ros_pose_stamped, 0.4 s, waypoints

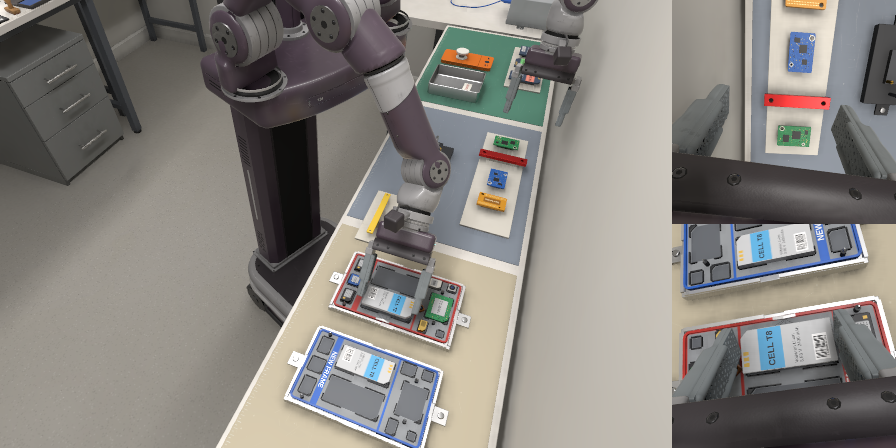R 508 -267 895, 29 -64 -71, -91 -42 0, 85. L 457 220 1012, 9 -24 -97, -95 -31 -2, 94. Camera 756 -625 1550, -49 46 -74, 69 73 0
right_pose: {position: {x: 0.5082, y: -0.2665, z: 0.8955}, orientation: {x: 0.778, y: -0.500, z: 0.320, w: 0.205}}
right_gripper: {position: 0.0850}
left_pose: {position: {x: 0.4566, y: 0.2199, z: 1.0123}, orientation: {x: 0.801, y: -0.585, z: 0.109, w: 0.069}}
left_gripper: {position: 0.0940}

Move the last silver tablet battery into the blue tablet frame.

right_pose: {position: {x: 0.5600, y: -0.3788, z: 0.9128}, orientation: {x: 0.778, y: -0.501, z: 0.320, w: 0.205}}
right_gripper: {position: 0.0811}
left_pose: {position: {x: 0.4566, y: 0.2196, z: 1.0124}, orientation: {x: 0.801, y: -0.585, z: 0.109, w: 0.069}}
